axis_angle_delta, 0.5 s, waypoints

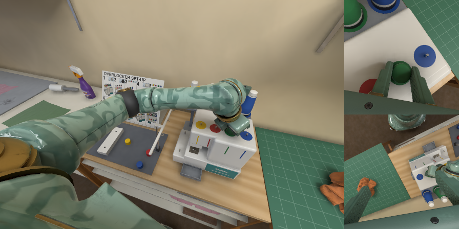R 324 -130 644, 0 0 -100, 0 100 0, 110. L 503 -1 272, 42 -28 -87, -55 -83 0, 30. Base. Head 30 45. Camera 128 40 645, 62 35 -70, 50 -87 0

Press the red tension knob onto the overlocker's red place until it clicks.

right position: 0.0 0.0 0.0
left position: -0.2 0.6 1.8; rotation: -0.26 -0.17 0.95 0.8; gripper: 4.4
